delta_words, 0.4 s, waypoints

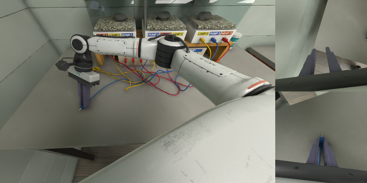R -252 398 250, -23 89 -39, -87 0 50, 13. L -495 201 60, -17 93 34, 89 0 45, 30. Base. Head -27 51. Camera 416, 0 78 63, 100 0 0

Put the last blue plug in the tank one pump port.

R right 29 up 58 away 22 cw 24 close 13 B500500500
